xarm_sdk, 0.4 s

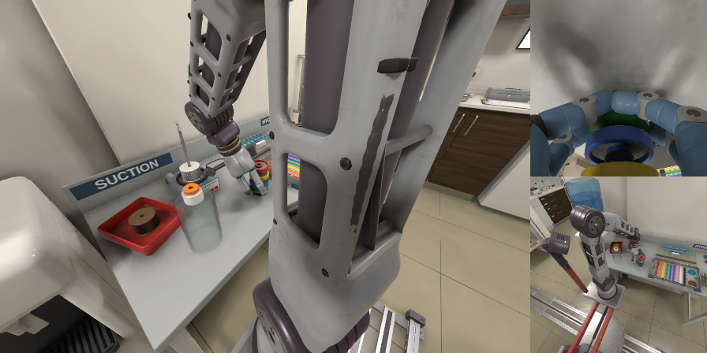R 592 -194 23, -18 -31 -93, 86 -51 0, 0, tips 18 -9 139, 18 1 135, -18 33 146, -18 -33 146. Base. Camera 304 120 358, 51 -65 -57, -79 -61 0
arm.set_servo_cartesian([591.8, -193.8, 23.2, 179.8, 21.2, 59.2])
arm.set_gripper_position(0)
arm.move_thumb(18.5, -8.8, 138.5)
arm.move_index(18.4, 1.3, 134.6)
arm.move_middle(-18.4, 33.0, 146.1)
arm.move_ring(-18.4, -33.1, 145.8)
base.move(0.0, 0.0, 0.0)

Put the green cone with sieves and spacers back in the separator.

arm.set_servo_cartesian([591.8, -193.8, 27.8, 179.7, 21.2, 59.2])
arm.set_gripper_position(286)
arm.move_thumb(18.5, -29.4, 146.9)
arm.move_index(18.4, 29.5, 146.8)
arm.move_middle(-18.4, 26.1, 147.0)
arm.move_ring(-18.4, -26.2, 147.1)
